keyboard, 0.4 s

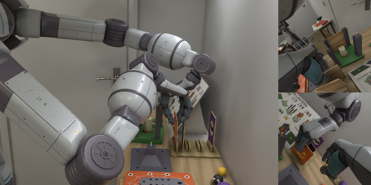R 155 396 1037, 13 99 -8, 95 -10 29, 18, tips 21 39 153, 30 77 155, 6 77 155. L 165 426 1163, 4 100 0, 100 -4 -3, 16, tips 22 -40 153, 30 -76 155, 6 -76 155. Base. Camera 1414, 1 27 96, 100 -2 0

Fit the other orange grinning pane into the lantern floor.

L> d2 f1 s1 x9 thumb 0 -5 0 index 0 5 0 middle 0 6 0
